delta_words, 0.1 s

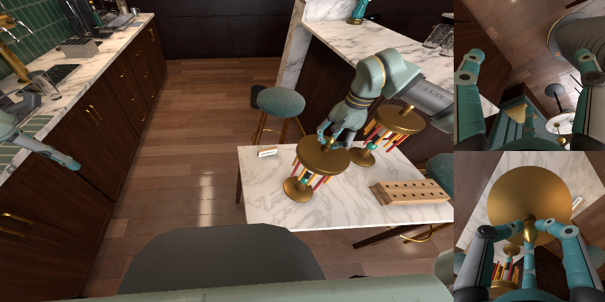R 351 416 394, 0 100 0, -25 0 97, 21, tips 0 -18 146, 17 9 146, -16 9 146. L -416 300 208, 0 100 0, 100 0 6, 142, tips 0 82 147, 71 -41 147, -71 -41 147. Base. Camera 761, 0 76 65, 100 0 0

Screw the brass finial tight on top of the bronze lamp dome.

R right 0 tipaway 0 close 1t500499500i500501500m500500500 L right 0 B500500500
